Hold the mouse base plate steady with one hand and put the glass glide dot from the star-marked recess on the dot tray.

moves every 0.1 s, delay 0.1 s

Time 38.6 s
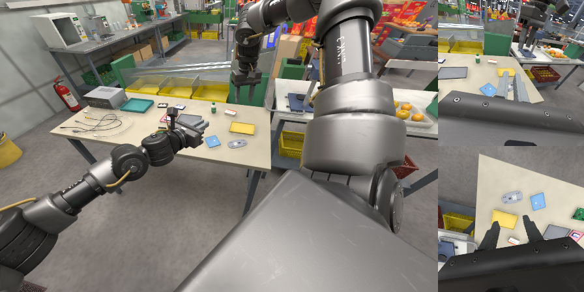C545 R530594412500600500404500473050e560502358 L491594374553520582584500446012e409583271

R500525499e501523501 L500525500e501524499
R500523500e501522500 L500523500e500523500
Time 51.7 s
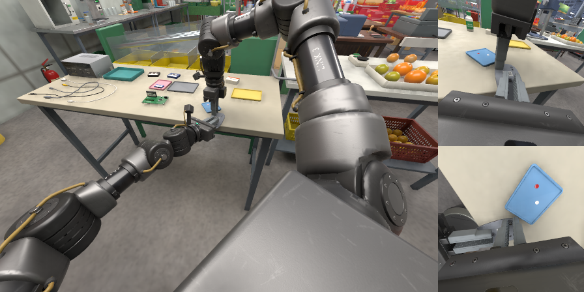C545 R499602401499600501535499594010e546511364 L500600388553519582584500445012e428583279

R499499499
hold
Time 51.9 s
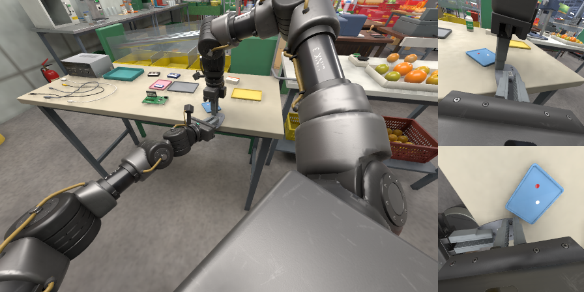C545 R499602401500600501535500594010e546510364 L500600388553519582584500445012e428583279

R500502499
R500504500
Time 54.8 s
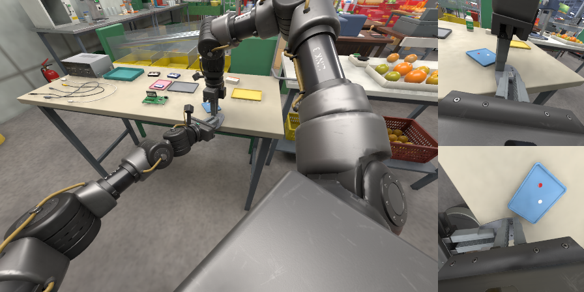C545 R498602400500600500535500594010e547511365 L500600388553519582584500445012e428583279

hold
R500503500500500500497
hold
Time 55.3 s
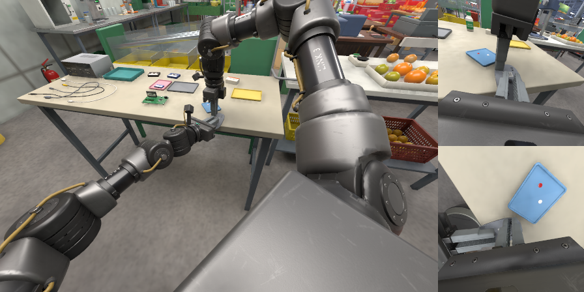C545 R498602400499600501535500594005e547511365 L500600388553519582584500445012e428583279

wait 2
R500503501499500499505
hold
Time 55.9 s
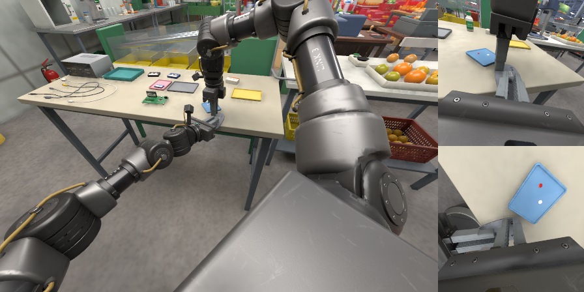C545 R498602400500600500535500594010e546511365 L500600388553519582584500445012e428583279

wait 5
R500501501
R500499502
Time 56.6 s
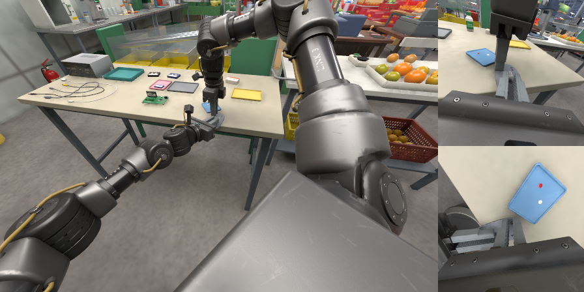C545 R498602400500600500535500594010e546511365 L500600388553519582584500445012e428583279

hold
hold
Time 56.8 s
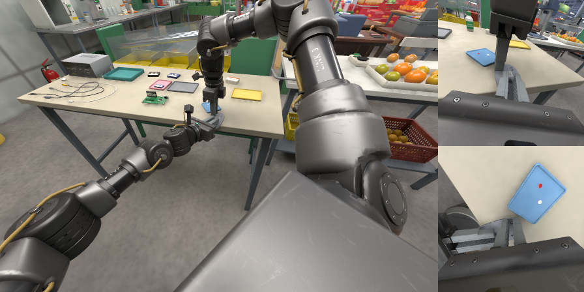C545 R498602400500600500535500594010e546511364 L500600388553519582584500445012e428583279

R500502500
R500504500
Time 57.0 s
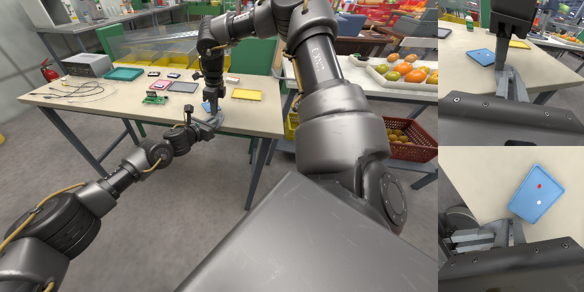C545 R498602400500600500535500594010e546511364 L500600388553519582584500445012e428583279

R500504500
R500504500
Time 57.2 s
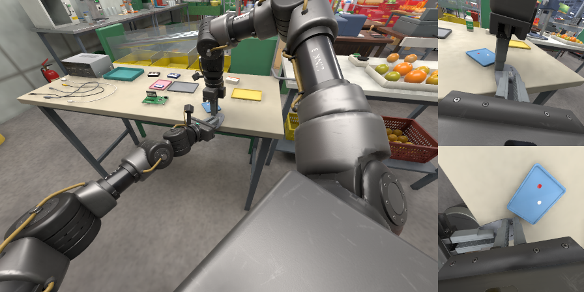C545 R498602400500600500535500594010e546511365 L500600388553519582584500445012e427583279

hold
hold
R500504500500500500497
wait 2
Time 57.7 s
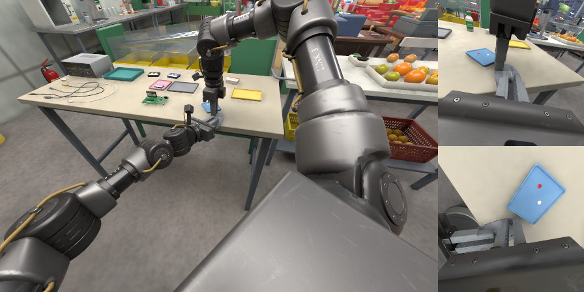C545 R498602400500600500534500594005e546511365 L500600388553519582584500445012e428583279

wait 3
R500504500500500500506
hold
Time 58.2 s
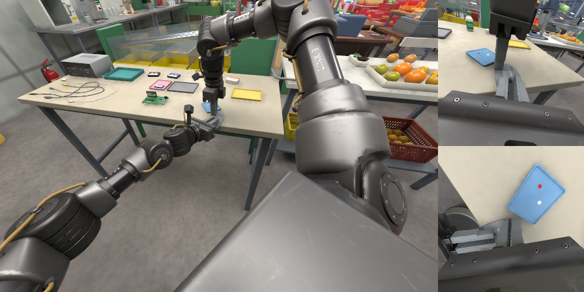C545 R498602400500600501535500594005e546511365 L500600388553519582584500445012e428583279

hold
R501504501499500500500
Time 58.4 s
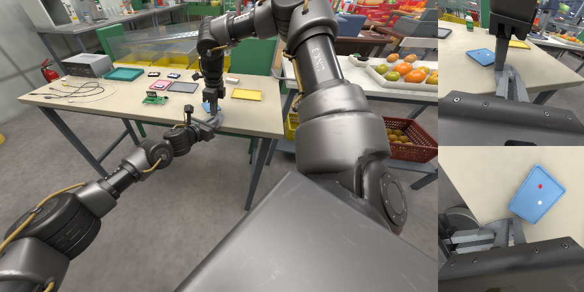C545 R498602400500600501535499594011e546511365 L500600388553519582584500445012e428583279

hold
hold
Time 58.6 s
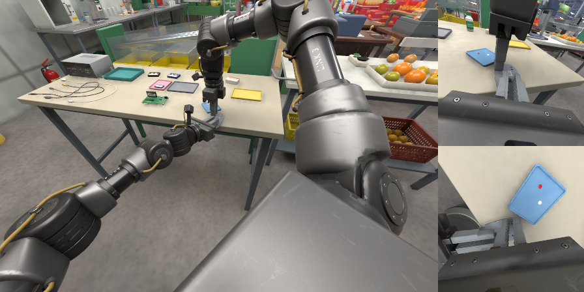C545 R498602400500600500535500594010e546511365 L500600388553519582584500445012e428583279

R503501501
R504499501
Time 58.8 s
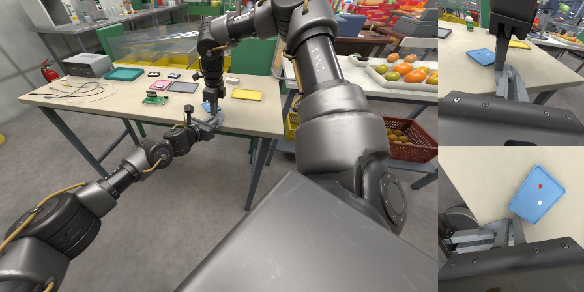C545 R498602400500600500534500594011e546511365 L500600388553519582584500445012e428583279

R504499501
hold
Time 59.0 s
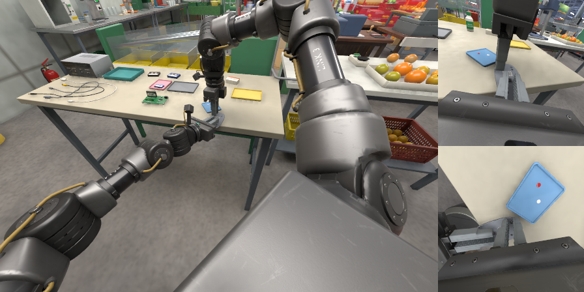C545 R499602400500600500535500594011e547511364 L500600388553519582584500445012e427583279

R500502500
R500504500
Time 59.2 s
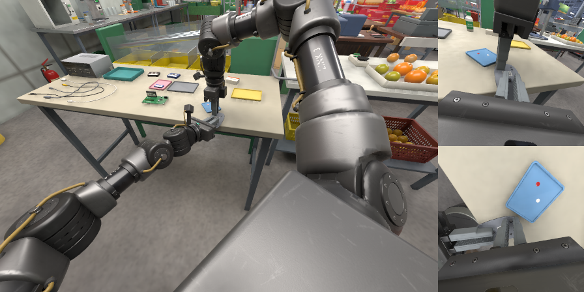C545 R499602400500600500535500594011e547511365 L500600388553519582584500445012e428583279

R500504500
hold
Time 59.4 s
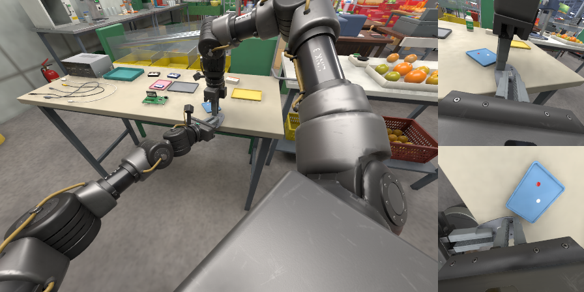C545 R499602400500600500535500594011e547511365 L500600388553519582584500445012e428583279

hold
R500503500500500500497
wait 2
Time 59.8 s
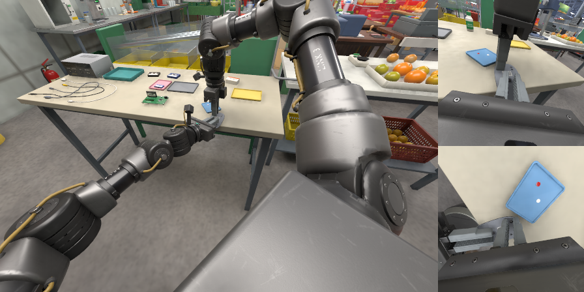C545 R499602400500600500535500594011e547511365 L500600388553519582584500445012e428583279

hold
hold
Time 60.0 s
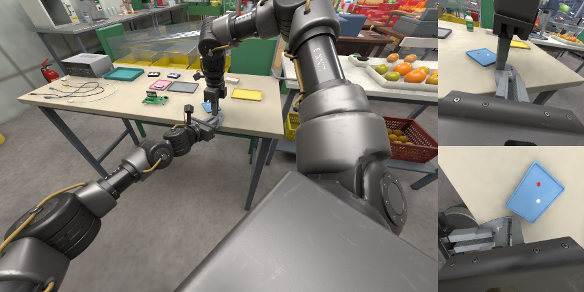C545 R499602400500600501535500594006e547511365 L500600388553519582584500445012e428583279

hold
R501503500500500500504
hold
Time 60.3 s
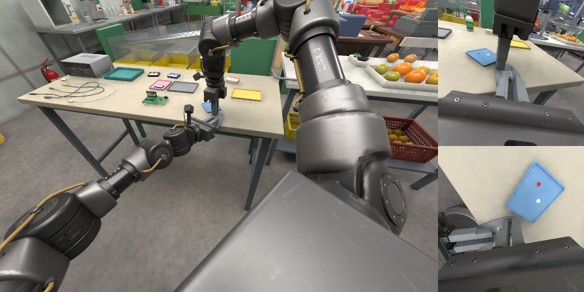C545 R499602400500600501535500594006e547511365 L500600388553519582584500445012e428583279

hold
R500503500
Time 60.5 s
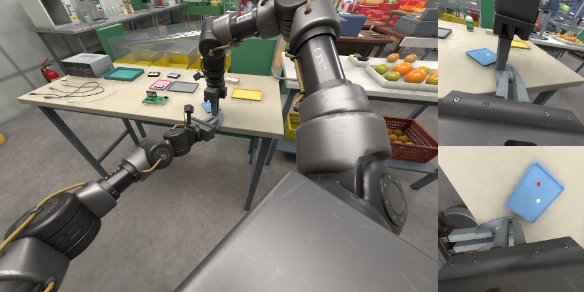C545 R499602400499600501535500594010e548511365 L500600388553519582584500445012e428583279

hold
hold
R500503500499500500497
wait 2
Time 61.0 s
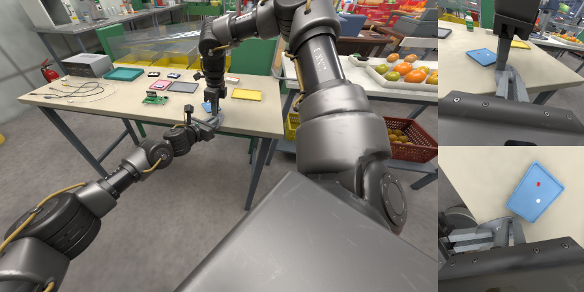C545 R499602400499600500535500594010e547511365 L500600388553519582584500445012e428583279

hold
hold
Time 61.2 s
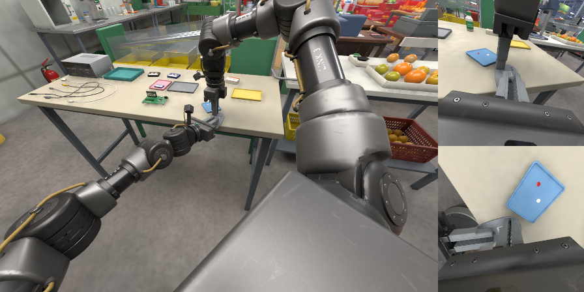C545 R499602400499600500535500594004e547511365 L500600388553519582584500445012e428583279

hold
R500503500500500500506
hold
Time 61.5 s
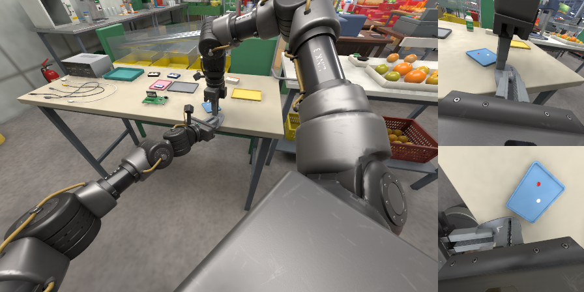C545 R499602400499600500535500594004e547511365 L500600388553519582584500445012e428583279

hold
hold
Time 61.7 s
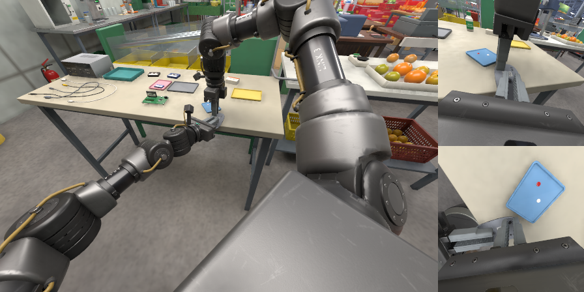C545 R499602400499600500535500594010e548511365 L500600388553519582584500445012e428583279

hold
hold
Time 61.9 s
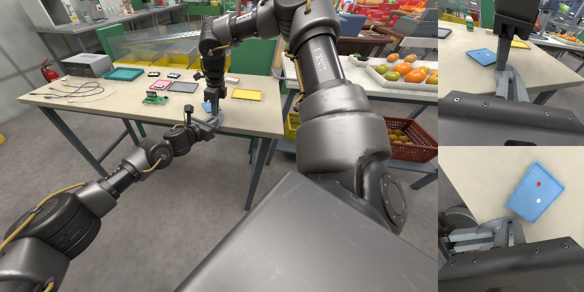C545 R499602400499600500535500594010e548511365 L500600388553519582584500445012e428583279

hold
hold
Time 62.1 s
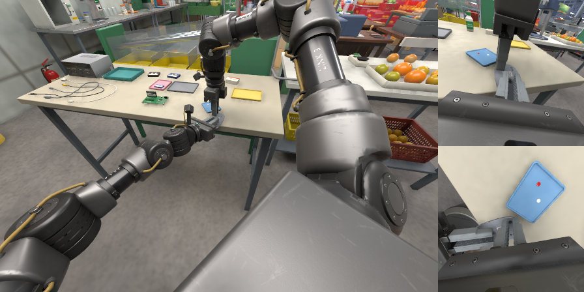C545 R499602400499600500535500594010e548511365 L500600388553519582584500445012e428583279

R499501501
R498499501499500500500
R497498501
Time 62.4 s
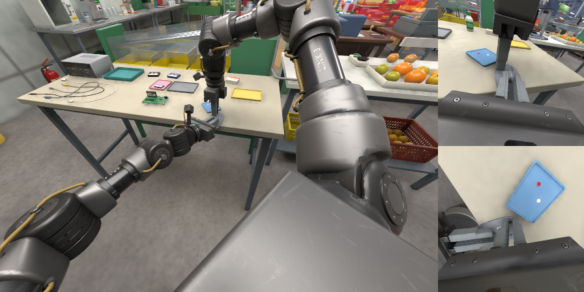C545 R499602400499600500535500594010e547511365 L500600388553519582584500445012e427583279

R499499500
R500502500
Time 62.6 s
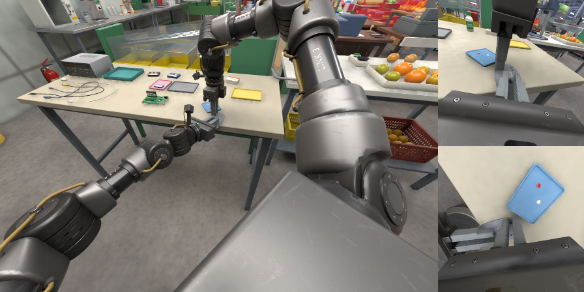C545 R499601400499600499535501594010e547511364 L500600388553519582584500445012e428583279

R500505500
hold
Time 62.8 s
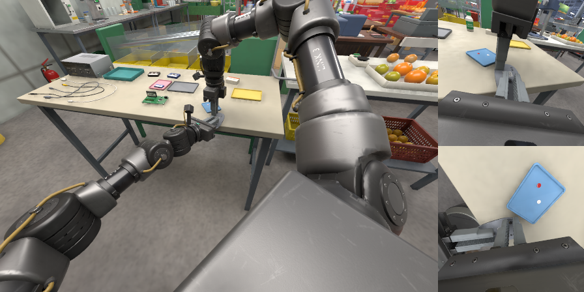C545 R499602400499600500535501594010e547511365 L500600388553519582584500445012e427583279

hold
hold
R500504501499500500497
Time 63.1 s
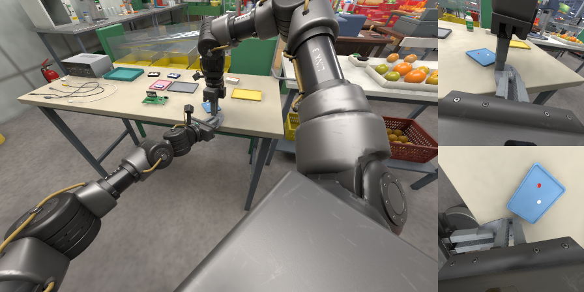C545 R499602400499600500535500594010e547511365 L500600388553519582584500445012e428583279

hold
hold
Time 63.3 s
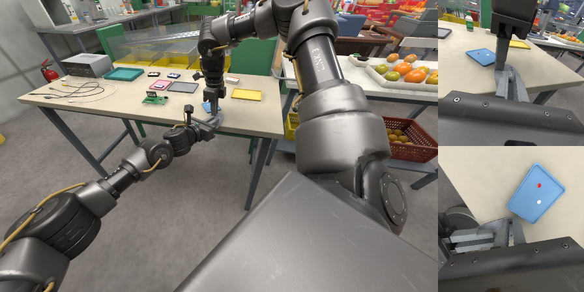C545 R499602400499600499535501594010e546511365 L500600388553519582584500445012e427583279

hold
hold
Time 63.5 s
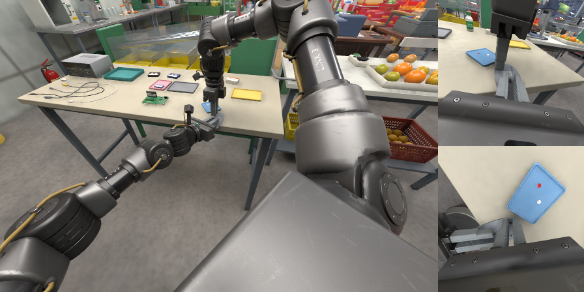C545 R499602400499600499535501594005e546511365 L500600388553519582584500445012e428583279

hold
hold
hold
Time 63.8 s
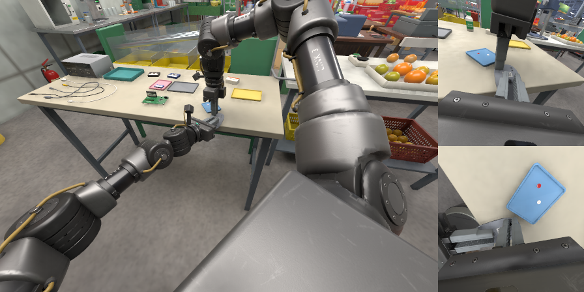C545 R499602400499600499535501594006e546511365 L500600388553519582584500445012e427583279

R500500500
R500497500
R500494500
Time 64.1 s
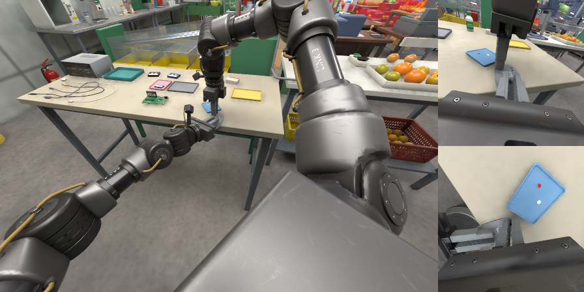C545 R499602400500600499535501594006e547511364 L500600388553519582584500445012e428583279

R500492500
hold
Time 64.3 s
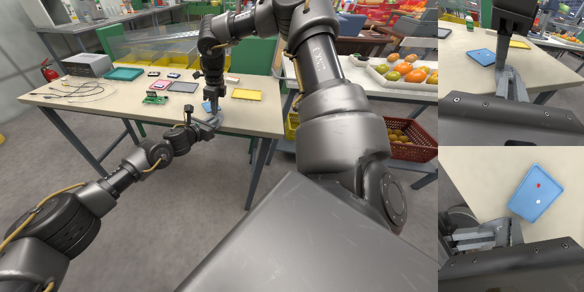C545 R499600400499600499535501594006e547510364 L500600388553519582584500445012e428583279

R499498500
hold
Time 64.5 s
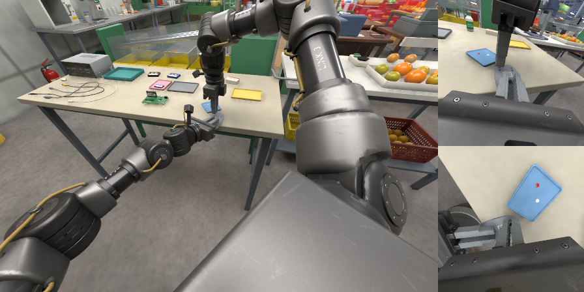C545 R499599400499600499535501594006e547510364 L500600388553519582584500445012e428583279

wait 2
R498498505
R495495510
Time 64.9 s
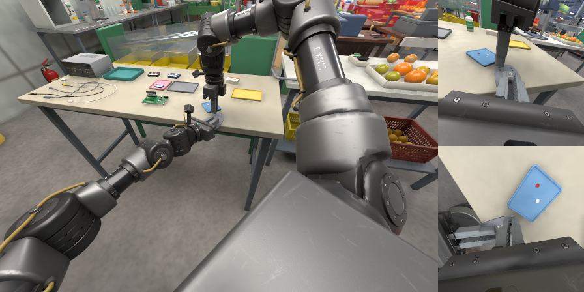C545 R498599400499600499535501594006e546510364 L500600388553519582584500445012e428583279

R493495516501500500500
R491497519
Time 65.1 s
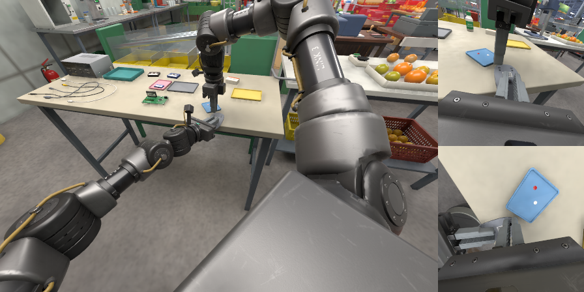C545 R498598402499600499535501594006e545510364 L500600388553519582584500445012e427583279

R491502521
R491507519
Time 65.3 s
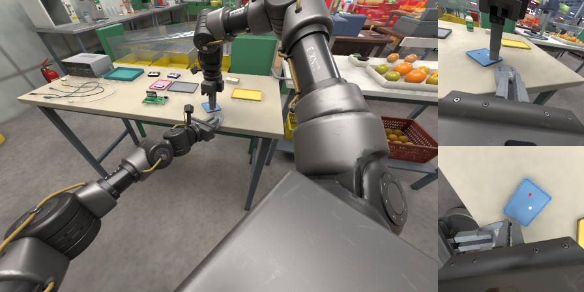C545 R495598407499600500535501594006e539511364 L500600388553519582584500446012e428583279

R494509513
R497509507
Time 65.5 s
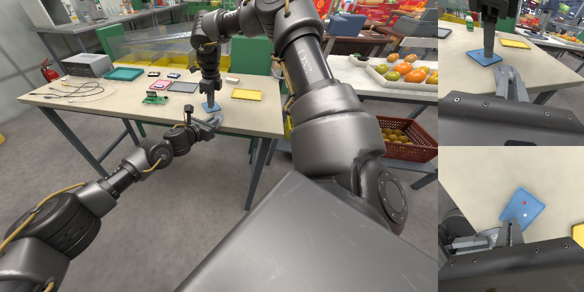C545 R494599410499600499535501594006e536513365 L500600388553519582584500446012e428583279

R499507502501500500500
R500504500
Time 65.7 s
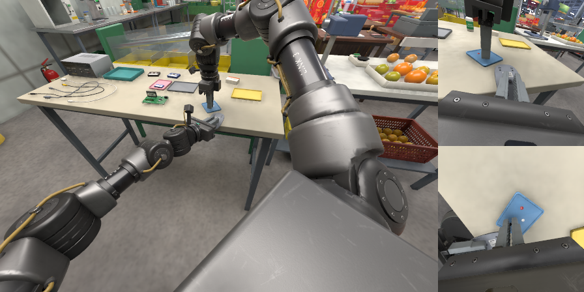C545 R494601411499600499535501594006e535514365 L500600388553519582584500446012e428583279

R500502500
hold
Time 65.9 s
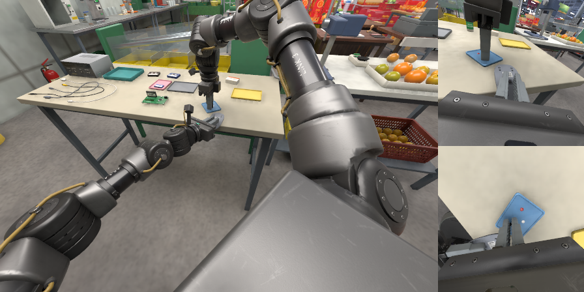C545 R493602411499600500535500594006e535514365 L500600388553519582584500445012e428583279

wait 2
R500500500500500500506
hold
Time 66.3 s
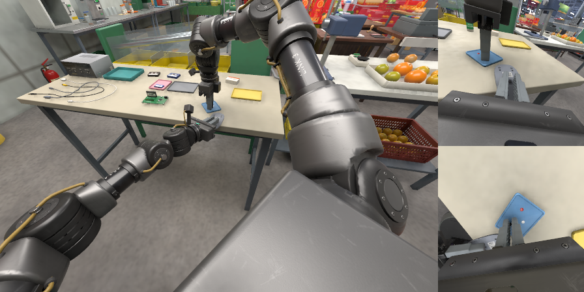C545 R493602411499600500535500594006e535514365 L500600388553519582584500445012e428583279

hold
hold
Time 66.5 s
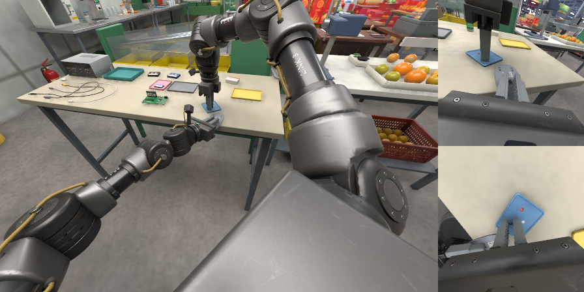C545 R493602411499600500535500594012e535514365 L500600388553519582584500445012e428583279

hold
hold
